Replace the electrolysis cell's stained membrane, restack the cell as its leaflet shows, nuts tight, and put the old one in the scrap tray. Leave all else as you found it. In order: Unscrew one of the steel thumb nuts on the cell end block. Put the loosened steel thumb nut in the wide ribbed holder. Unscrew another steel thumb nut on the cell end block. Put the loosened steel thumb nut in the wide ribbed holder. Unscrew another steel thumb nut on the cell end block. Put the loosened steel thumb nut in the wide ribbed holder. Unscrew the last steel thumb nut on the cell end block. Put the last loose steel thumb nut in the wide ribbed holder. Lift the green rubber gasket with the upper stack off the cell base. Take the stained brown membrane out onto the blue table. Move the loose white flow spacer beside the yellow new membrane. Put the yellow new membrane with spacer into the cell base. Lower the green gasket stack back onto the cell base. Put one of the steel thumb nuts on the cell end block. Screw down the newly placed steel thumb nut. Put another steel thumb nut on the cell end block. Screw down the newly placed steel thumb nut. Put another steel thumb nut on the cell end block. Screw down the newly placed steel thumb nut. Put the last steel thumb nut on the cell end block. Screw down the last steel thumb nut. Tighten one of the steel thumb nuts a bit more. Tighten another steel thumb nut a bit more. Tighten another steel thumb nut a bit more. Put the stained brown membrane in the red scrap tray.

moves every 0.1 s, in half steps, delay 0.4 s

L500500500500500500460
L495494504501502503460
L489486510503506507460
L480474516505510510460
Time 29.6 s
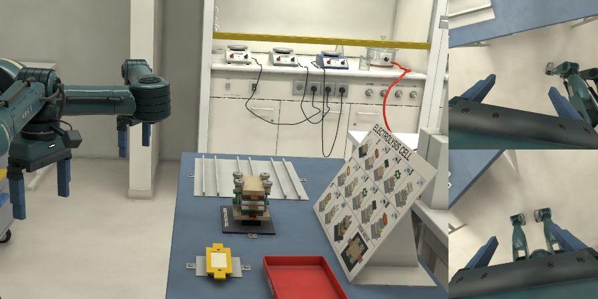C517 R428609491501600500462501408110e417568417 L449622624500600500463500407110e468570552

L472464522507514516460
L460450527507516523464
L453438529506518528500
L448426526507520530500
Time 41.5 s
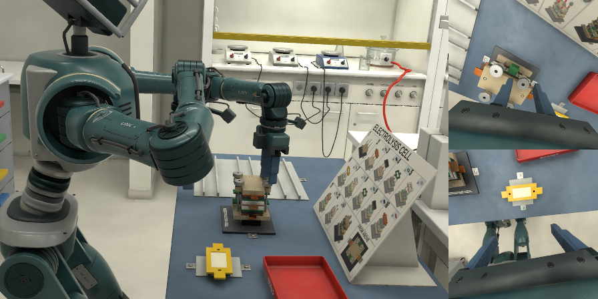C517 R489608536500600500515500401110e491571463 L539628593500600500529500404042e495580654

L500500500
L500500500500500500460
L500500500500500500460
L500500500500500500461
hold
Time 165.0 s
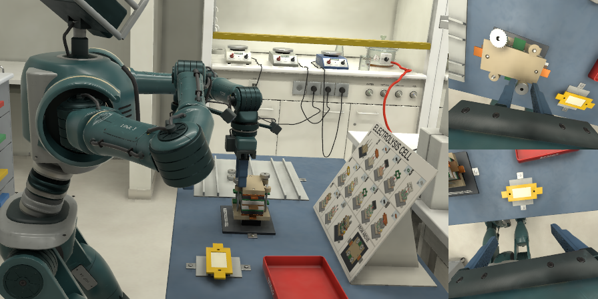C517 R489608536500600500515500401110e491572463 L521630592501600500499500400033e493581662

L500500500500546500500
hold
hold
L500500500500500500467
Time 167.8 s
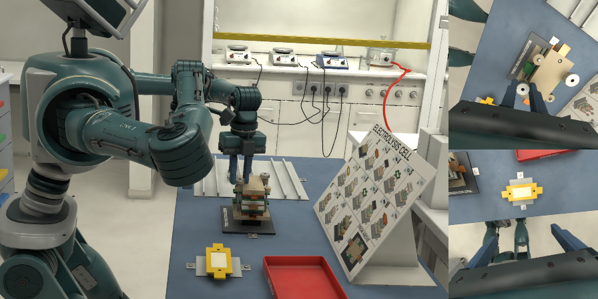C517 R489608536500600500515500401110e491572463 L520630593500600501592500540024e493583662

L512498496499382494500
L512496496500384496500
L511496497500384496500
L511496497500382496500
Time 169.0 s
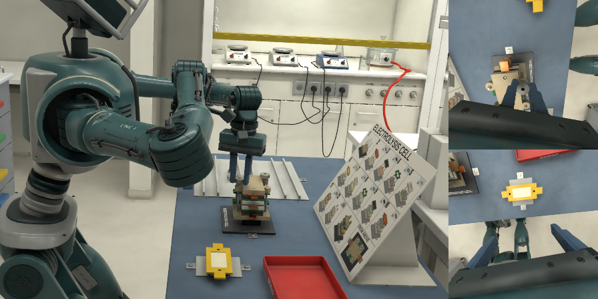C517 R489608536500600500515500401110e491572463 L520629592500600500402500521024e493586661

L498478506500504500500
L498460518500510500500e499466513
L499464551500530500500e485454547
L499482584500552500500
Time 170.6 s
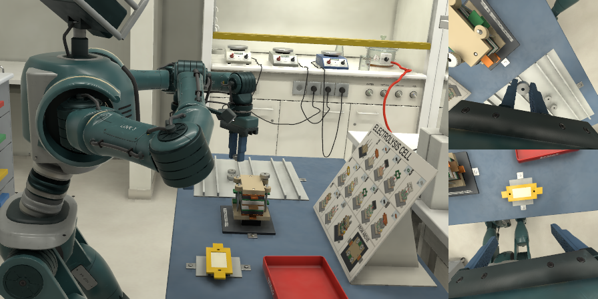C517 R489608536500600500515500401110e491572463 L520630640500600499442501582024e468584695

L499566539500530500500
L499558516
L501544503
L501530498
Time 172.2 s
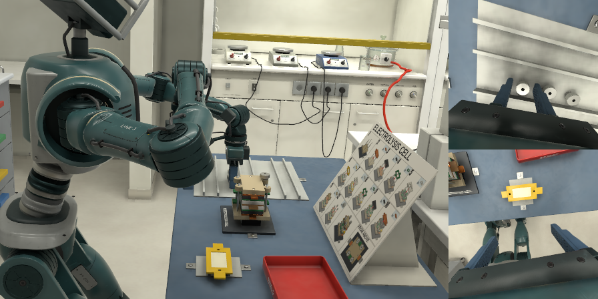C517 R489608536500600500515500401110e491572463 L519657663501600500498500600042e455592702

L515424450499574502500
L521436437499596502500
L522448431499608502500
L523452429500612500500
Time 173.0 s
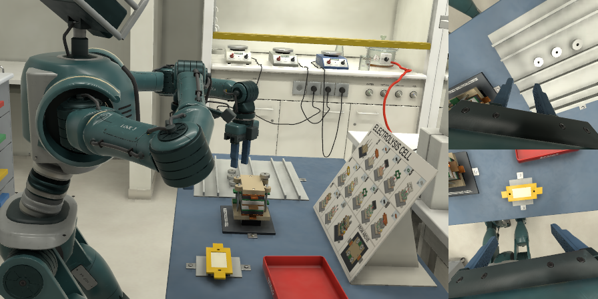C517 R489608536500600500515500401110e491572463 L523636649500600500569500572042e464586698

L527474423498610499500e552476443
L530484422498610499500e550480439
L533490421500612500500
L534496420500612500500
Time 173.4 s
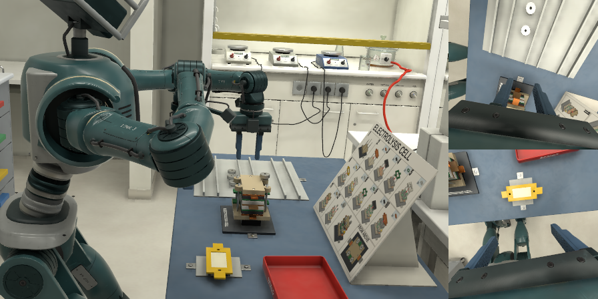C517 R489608536500600500515500401110e491572463 L528626634500600501600500499042e475583689

L530506429498598499500
L521524447498572499500
L513538468498544499500
L506542487
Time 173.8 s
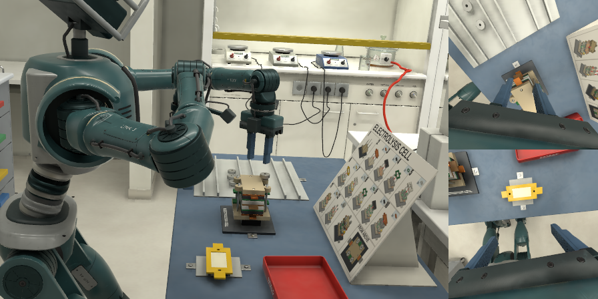C517 R489608536500600500515500401110e491572463 L535623618500600501569500428042e486579677

L502532497500504500500
L499516502
hold
hold
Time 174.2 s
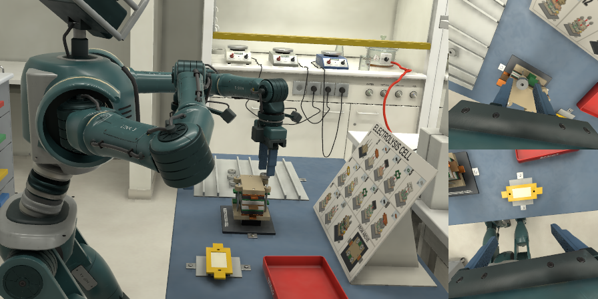C517 R489608536500600500515500401110e491572463 L539628608501600500530500405042e491580666

hold
L502500501500500500460
L500500500500500500460
L500500500500500500461
hold
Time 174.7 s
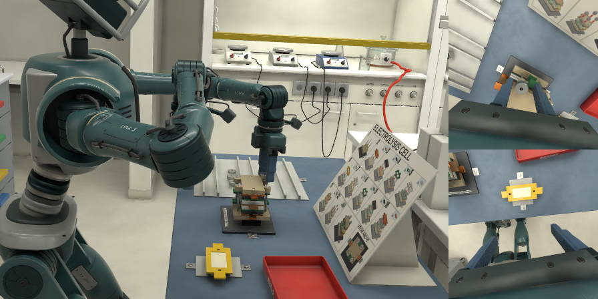C517 R489608536500600500515500401110e491572463 L539631608501600500530500404042e491582666

hold
hold
L502500494498474499500
L502500494501428498500
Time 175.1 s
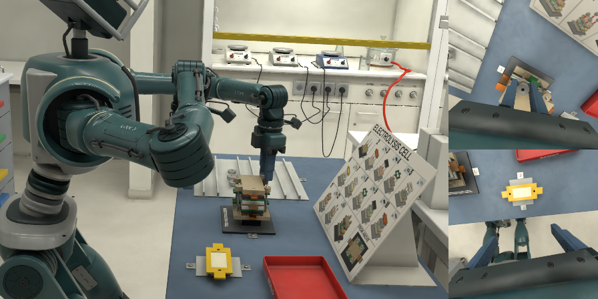C517 R489608536500600500515500401110e491572463 L539631608500600500530500405025e491582666

L502500494500390500500
L502500494498376499500
L503500492498374499500
L504500490499376497500
L505500489499376497500
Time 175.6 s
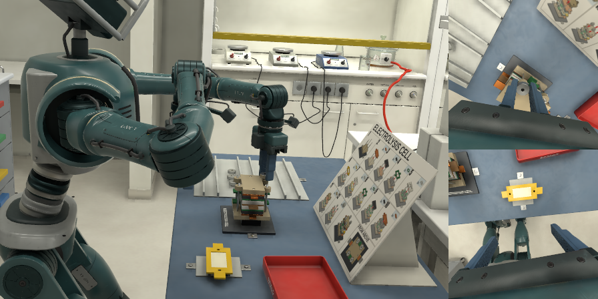C517 R489608536500600500515500401110e491572463 L539631609501600501549500413024e491582666

L506500490499376497500
L507500488499374497500
L509500489499376497500
L511500490498376496500
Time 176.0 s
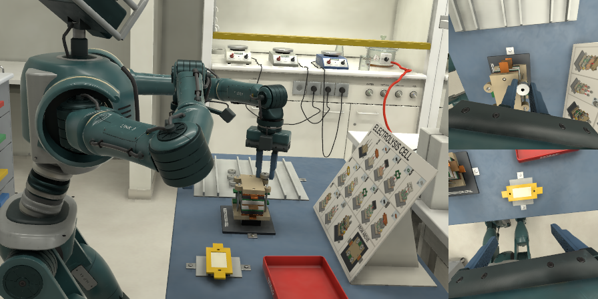C517 R489608536500600500515500401110e491572463 L538631609500600501598500482024e491583666

L513500491499376494500
L513500491500374496500
L514500492500374496500
L513500494500374496500e502512494
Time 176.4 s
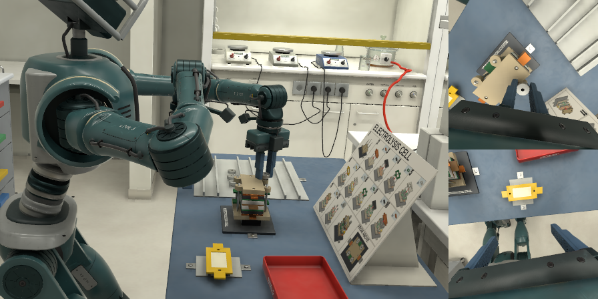C517 R489608536500600500515500401110e491572463 L537631609499600501577500564024e491584666

L515500495502376494500e500512496
L514500497502376497500e502510494
L513500499502374497500e500510496
L513500499502374497500
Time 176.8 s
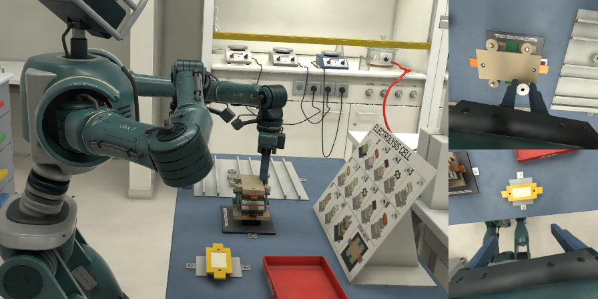C517 R489608536500600500515500401110e491572463 L537631608498600500500500600024e491586666

L512500500502376497500
L511500502504376498500
L509500501503376499500
L508500503501402498500
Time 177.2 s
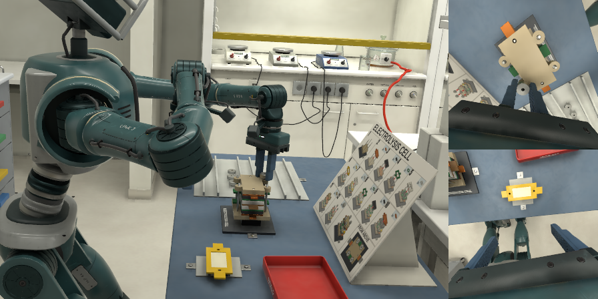C517 R489608536500600500515500401110e491572463 L537631607499600499423500564024e491589665

L506500502501448498500
hold
L504500500501496498500
hold
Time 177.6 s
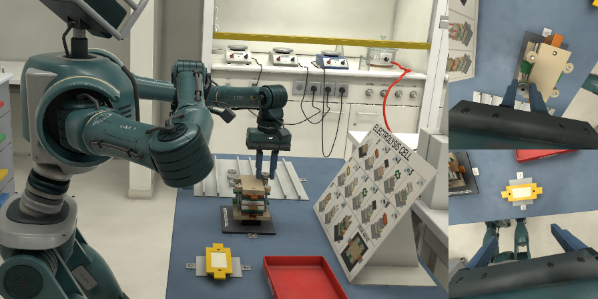C517 R489608536500600500515500401110e491572463 L538631607500600499402500482024e491590665

hold
L503500502501500498515
L503500502501500498509
hold
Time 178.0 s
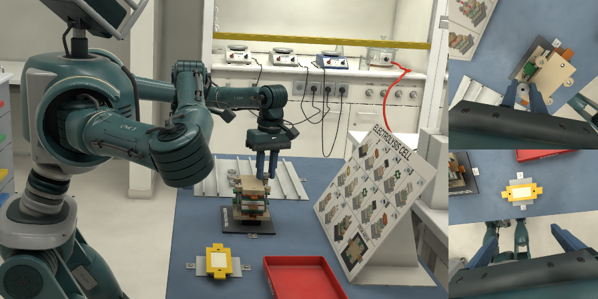C517 R489608536500600500515500401110e491572463 L538631607500600499408500460024e491591664

hold
L501500498500524500500
L501500498500568500500
L500500500498604499500
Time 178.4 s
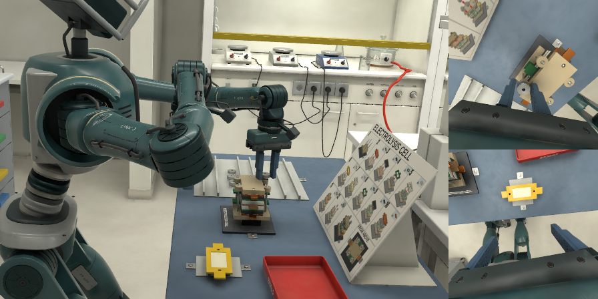C517 R489608536500600500515500401110e491572463 L539631608501600500408501460033e491591664

L499500502498616499500
L499500502500616500500
L500500500500616500500
L501500498500618500500
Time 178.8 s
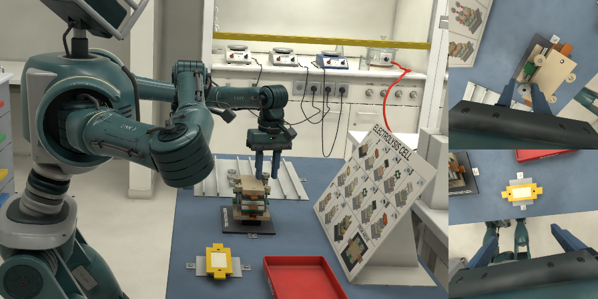C517 R489608536500600500515500401110e491572463 L539631607501600500402501480033e491590664

L500500500500616500500
L500500500500616500500
L500500500499618502500
L500500500497618501500
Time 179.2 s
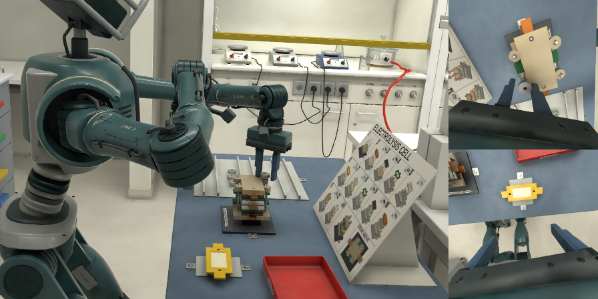C517 R489608536500600500515500401110e491572463 L539631608501600500420501559033e491588665

L502500501498616499500
L502500501498616499500
L500500500500616500500
L500500500500618500500
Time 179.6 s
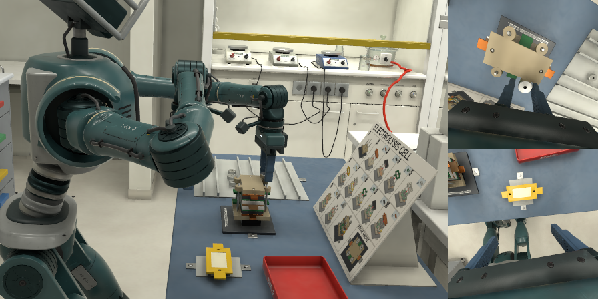C517 R489608536500600500515500401110e491572463 L539631608500600500491500600033e491586665

L500500500500618500500
L500500500500616500500
L500500500498616499500
L500500500498616499500
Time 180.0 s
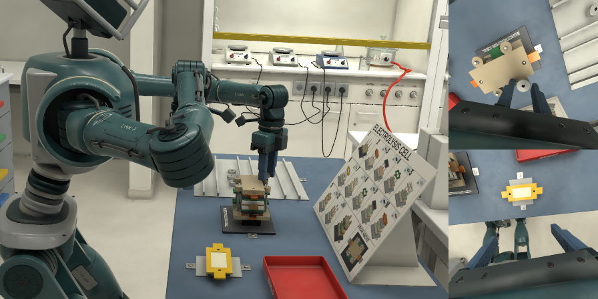C517 R489608536500600500515500401110e491572463 L539631608500600500568500574033e491585666

L500500500500616500500
L500500500500618500500
L502500501500618500500
L503500502500616500500
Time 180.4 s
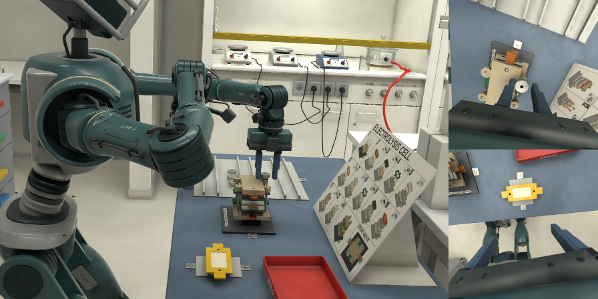C517 R489608536500600500515500401110e491572463 L539631608501600500600499499033e491584666

L502500501500616500500
L500500500500618500500
L500498500500618500500
L500498500500616500500
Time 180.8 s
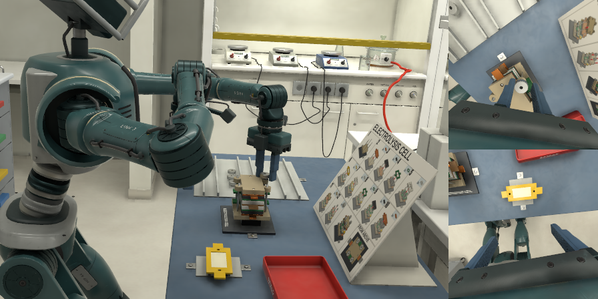C517 R489608536500600500515500401110e491572463 L539631608501600500566499425033e491582666

L500500500500616500500
L500502500500592500500
L500500500500548500500
hold
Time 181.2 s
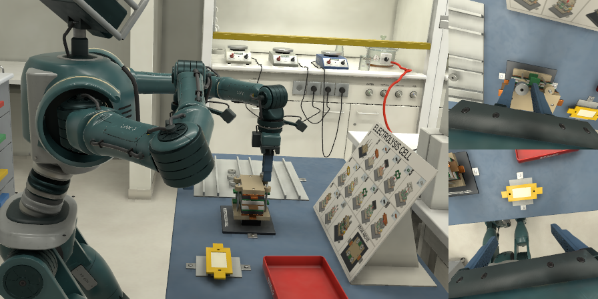C517 R489608536500600500515500401110e491572463 L539631608501600500488500401033e491582666

hold
hold
L500500500500500500467
hold
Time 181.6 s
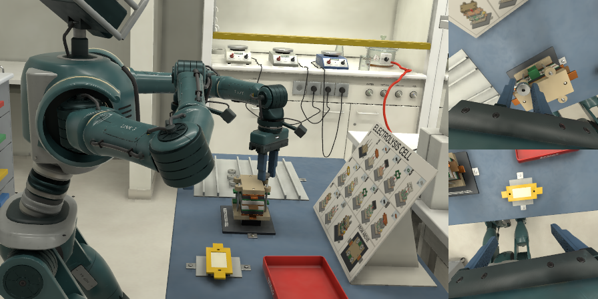C517 R489608536500600500515500401110e491572463 L539631608501600500432501427033e491581666

hold
hold
hold
hold
L502500501500474500500
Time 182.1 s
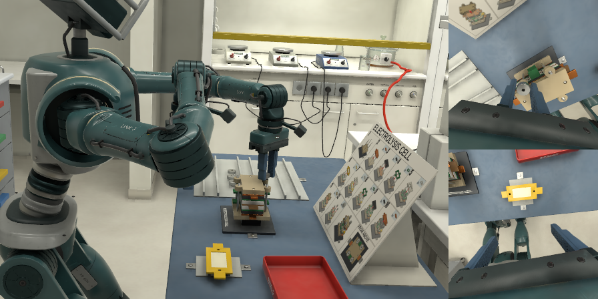C517 R489608536500600500515500401110e491572463 L539631607501600500432501427025e491581666

L502500501500430500500
L502500501500396500500
L500500500500384500500
L500500500500382500500
L499500497500384500500
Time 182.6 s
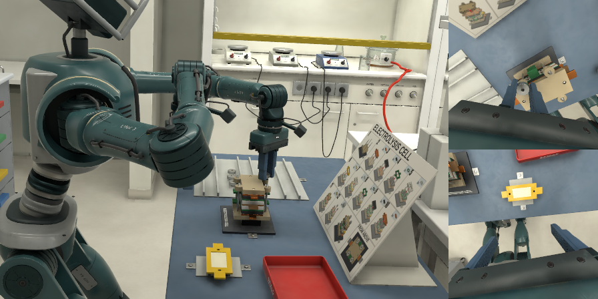C517 R489608536500600500515500401110e491572463 L539631607501600500436501423024e491581666

L499500494500384500500
L499502494500384500500
L500502493500384500500
L501502491500382500500
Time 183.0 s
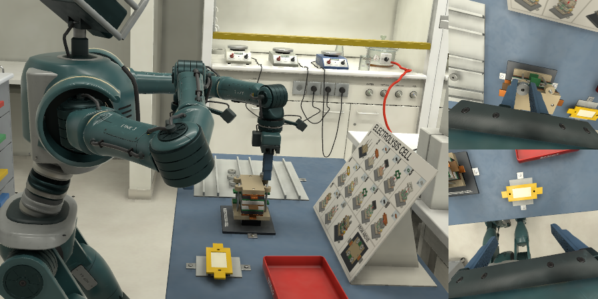C517 R489608536500600500515500401110e491572463 L539631608501600500509500400024e491582667

L502502489500384500500
L505502489498384499500
L505502489498384499500
L507502488498382499500
